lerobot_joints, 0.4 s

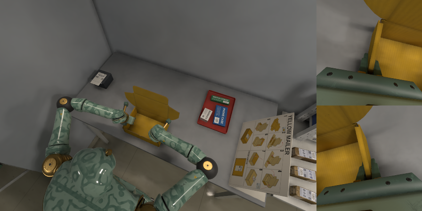R joints 115 34 -100 117 -140 94 58, 559 -114 30, 39 0 -92, -1 -100 -1, 13. L joints 119 36 -106 117 -137 89 60, 561 130 28, 39 0 -92, 1 -100 0, 9. Torso joints 145. Base. Camera 213 -281 1029, 45 25 -86, 43 -90 -4
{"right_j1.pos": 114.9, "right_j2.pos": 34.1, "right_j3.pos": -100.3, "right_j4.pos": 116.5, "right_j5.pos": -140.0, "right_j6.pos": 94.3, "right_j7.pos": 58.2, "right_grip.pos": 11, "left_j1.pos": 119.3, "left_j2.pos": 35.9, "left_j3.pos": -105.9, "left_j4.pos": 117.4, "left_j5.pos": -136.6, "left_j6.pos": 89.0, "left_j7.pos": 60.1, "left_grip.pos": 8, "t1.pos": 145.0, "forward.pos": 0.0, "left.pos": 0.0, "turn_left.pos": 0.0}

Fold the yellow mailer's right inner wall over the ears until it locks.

{"right_j1.pos": 115.1, "right_j2.pos": 33.6, "right_j3.pos": -101.0, "right_j4.pos": 116.2, "right_j5.pos": -140.7, "right_j6.pos": 94.8, "right_j7.pos": 58.2, "right_grip.pos": 4, "left_j1.pos": 118.9, "left_j2.pos": 36.2, "left_j3.pos": -106.0, "left_j4.pos": 117.5, "left_j5.pos": -136.8, "left_j6.pos": 88.5, "left_j7.pos": 60.2, "left_grip.pos": 4, "t1.pos": 144.4, "forward.pos": -0.1, "left.pos": 0.0, "turn_left.pos": 0.0}
